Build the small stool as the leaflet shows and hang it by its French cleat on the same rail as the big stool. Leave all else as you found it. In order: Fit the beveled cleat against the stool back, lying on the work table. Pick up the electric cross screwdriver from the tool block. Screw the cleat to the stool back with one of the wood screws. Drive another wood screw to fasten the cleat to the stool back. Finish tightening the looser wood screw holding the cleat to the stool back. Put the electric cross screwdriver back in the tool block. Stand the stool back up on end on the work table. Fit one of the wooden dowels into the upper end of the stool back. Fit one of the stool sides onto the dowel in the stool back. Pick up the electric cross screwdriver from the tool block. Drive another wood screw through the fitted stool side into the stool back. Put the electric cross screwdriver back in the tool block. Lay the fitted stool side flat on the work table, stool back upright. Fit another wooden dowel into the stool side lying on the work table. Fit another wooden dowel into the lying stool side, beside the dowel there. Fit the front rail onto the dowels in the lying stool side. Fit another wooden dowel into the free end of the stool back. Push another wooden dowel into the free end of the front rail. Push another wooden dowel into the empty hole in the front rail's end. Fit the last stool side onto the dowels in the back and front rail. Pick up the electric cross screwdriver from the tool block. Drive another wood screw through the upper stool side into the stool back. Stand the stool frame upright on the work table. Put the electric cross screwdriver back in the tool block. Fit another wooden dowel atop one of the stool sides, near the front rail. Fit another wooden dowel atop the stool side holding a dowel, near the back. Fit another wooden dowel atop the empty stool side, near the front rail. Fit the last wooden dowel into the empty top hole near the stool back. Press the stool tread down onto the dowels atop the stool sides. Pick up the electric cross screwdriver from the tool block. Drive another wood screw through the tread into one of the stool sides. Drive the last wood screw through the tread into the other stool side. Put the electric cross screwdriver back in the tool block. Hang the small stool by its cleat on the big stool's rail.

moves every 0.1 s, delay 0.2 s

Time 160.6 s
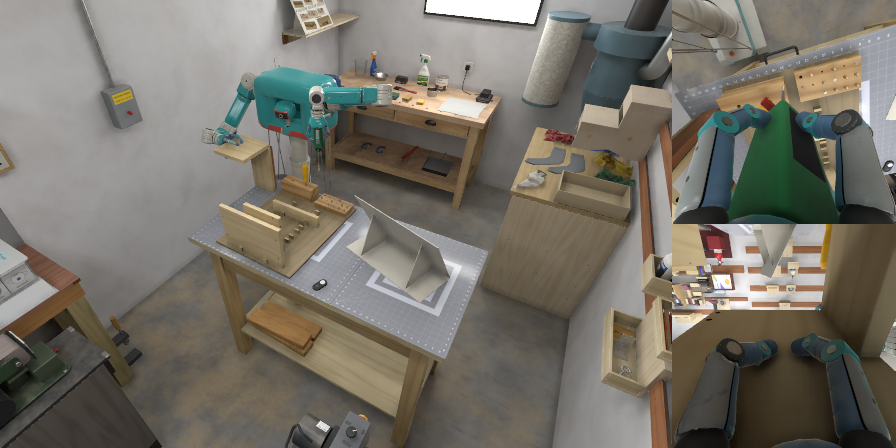C539 R383723672586498449535430562022t500483623i518500623m500518622r482500623e341748768 L478707661501600500600499497035t500523621i524500622m500474622r476500622e550656666

Ri458498460r542499457 L456472535i459498467r541498467e443480482
Ri458498460r542499457 L456472535500500499500i459498467r541498467e441477488
Ri458498460r542499457 L456472534i459498467r541498467e440475496
Ri458498460r542499457 L455472531i459498467r541498467e443477502
Ri458498460r542499457 L454473525i459498467r541498467e446481506
